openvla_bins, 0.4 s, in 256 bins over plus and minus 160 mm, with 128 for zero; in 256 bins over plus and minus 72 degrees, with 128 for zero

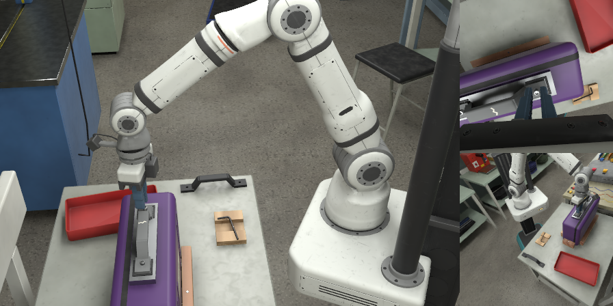R -196 105 1233, 2 81 58, 13 -58 80, 12. Base. Camera 1793, -2 -81 -59

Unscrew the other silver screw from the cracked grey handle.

130 127 94 130 168 156 29 128 128 128
